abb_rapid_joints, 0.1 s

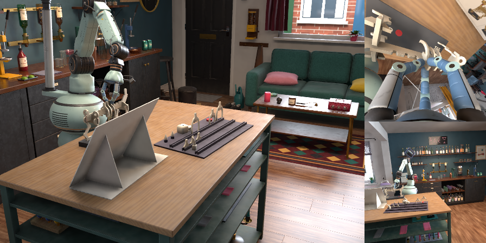R joints 114 22 116 -26 37 88, -274 -403 184, -39 -2 -92, -92 2 39, 9, tips 0 -10 146, 12 6 146, -13 7 146. Torso joints 307. Base. Camera -1714 -1543 683, 84 43 -32, 46 -89 0
MoveAbsJ [113.6,21.6,116.1,-26.3,37.1,87.8], vmax, fine, tool0;
g_MoveTo 9.0;
Set_thumb [0.0,-9.7,146.3];
Set_index [12.0,6.2,146.2];
Set_middle [-12.6,6.6,146.0];
Set_torso [306.9];
Set_base [0.0,0.0,0.0];

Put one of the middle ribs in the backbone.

MoveAbsJ [113.5,21.8,116.2,-26.6,36.7,88.1], vmax, fine, tool0;
g_MoveTo 0.0;
Set_thumb [0.0,-9.4,147.1];
Set_index [4.3,5.4,142.9];
Set_middle [-5.0,5.4,143.0];
Set_base [0.2,0.0,0.0];
